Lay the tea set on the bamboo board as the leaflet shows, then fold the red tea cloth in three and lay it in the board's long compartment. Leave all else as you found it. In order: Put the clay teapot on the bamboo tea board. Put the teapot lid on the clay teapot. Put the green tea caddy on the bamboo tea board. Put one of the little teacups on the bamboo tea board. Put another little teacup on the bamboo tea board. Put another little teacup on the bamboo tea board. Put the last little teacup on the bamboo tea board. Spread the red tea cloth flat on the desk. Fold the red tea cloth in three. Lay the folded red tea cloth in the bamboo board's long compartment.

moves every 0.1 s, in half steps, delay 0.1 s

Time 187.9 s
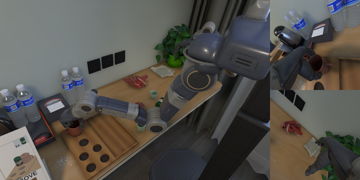C537 R587621508500600499428501569096t515488623i521606624m504606625r487607622l472604602e663622476 L433663386500600504597501475059t515490625i524415625m506416625r490457556l478458551e532636374

hold
L502498499
hold
Lt502482498i498510500m500508499
Lt501494500i499503500m500503500
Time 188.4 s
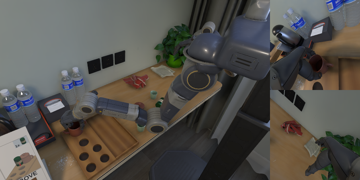C537 R587621508500600499428501569096t515488623i521606624m504606625r487607622l472604602e663622476 L434664386500600504597501475059t515490625i524415625m506416625r490457556l478458551e532636374

Lt500501500i500499500m500499500
Lt499502500i501498500m500498500
Lt499503500i500497500m500497500
Lt500504500i500496500m500496500
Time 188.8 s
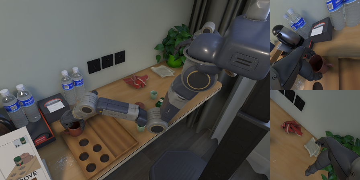C537 R587621508500600499428501569096t515488623i521606624m504606625r487607622l472604602e663622476 L434664386500600504597501475063t515492625i524413625m506414625r490457556l478458551e532636374

Lt500510500i500491500m500490500r500500503l500502504
Li500493500r500501503l500501503
Lr500502507l501502506
Lr500501504l501500503
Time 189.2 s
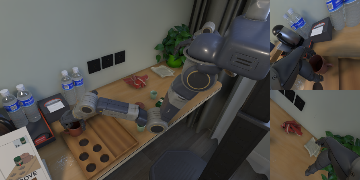C537 R587621508500600499428501569096t515488623i521606624m504606625r487607622l472604602e663622476 L434664386500600504597501475081t515501625i524404626m506405625r490458558l478459553e532636374

L502498499l500500503
L502482499r500500502l500500502
L502464499
L506446503r500500502
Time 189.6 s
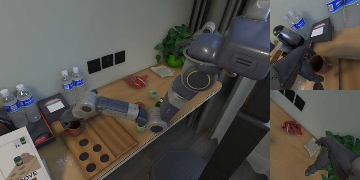C537 R587621508500600499428501569096t515488623i521606624m504606625r487607622l472604602e663622476 L434663386500600504597501475084t515503625i524404626m506404625r490459563l478460557e532636374

L516442509500502500500r500500502l501500501
L544458528500508500500
L572482546500514500500
L585496554500516500500r500501501l500501501
